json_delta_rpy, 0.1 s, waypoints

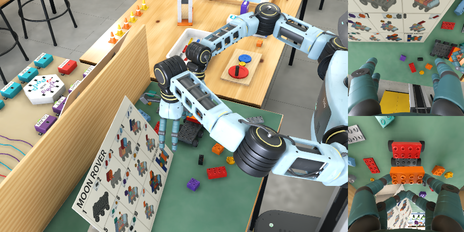R 537 -60 1015, 6 34 -94, -98 18 1, 57, tips 18 -34 130, 19 39 131, -19 5 125, -19 -5 125. L 548 155 1148, 0 0 -100, 0 -100 0, 112, tips 19 66 131, 19 -66 131, -19 -66 131, -19 66 131. Base. Camera 353 900 1973, 18 -69 -71, -97 -22 -3

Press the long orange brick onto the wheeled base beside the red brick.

{"right": {"position": {"x": 2.5, "y": -0.4, "z": -22.9}, "rotation": {"roll": 0.0, "pitch": -0.3, "yaw": -1.4}, "grip": 0.38, "thumb": {"thumb_x": 0.0, "thumb_y": 27.3, "thumb_z": -7.7}, "index": {"index_x": 0.0, "index_y": -43.0, "index_z": -15.0}, "middle": {"middle_x": 0.0, "middle_y": -13.9, "middle_z": -7.5}, "ring": {"ring_x": 0.0, "ring_y": 13.9, "ring_z": -7.4}}, "left": {"position": {"x": 0.1, "y": -0.2, "z": 0.0}, "rotation": {"roll": 0.0, "pitch": -0.1, "yaw": 0.0}}}
